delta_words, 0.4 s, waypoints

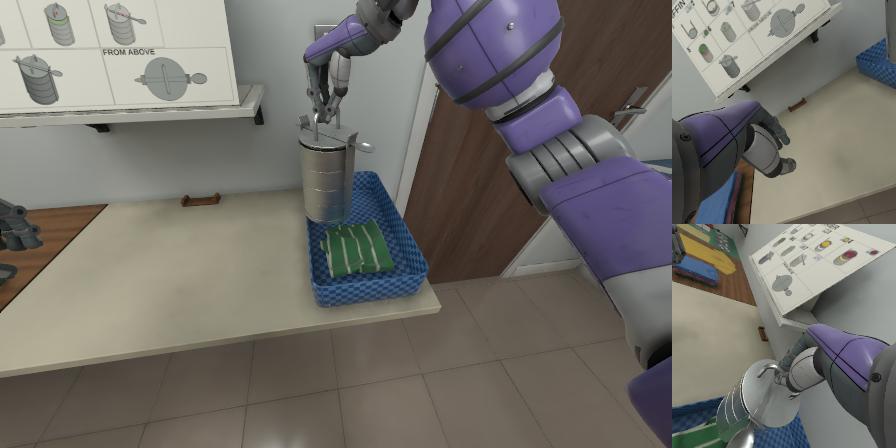R -20 121 420, -12 99 7, -85 -14 50, 0, tips 16 42 124, 21 50 125, 7 45 123, -12 46 121. L -376 200 169, -3 99 14, 24 14 -96, 24, tips 15 -27 125, 21 -66 125, 4 -66 125, -12 -67 121. Base. Head -19 42. Camera 1240, 0 67 74, 100 0 0

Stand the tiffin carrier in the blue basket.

R right 28 up 3 away 96 cw 27t502536480i497472484m498493496r501495497 L right 0 open 1t500500500m500500500r500500500 B500500500
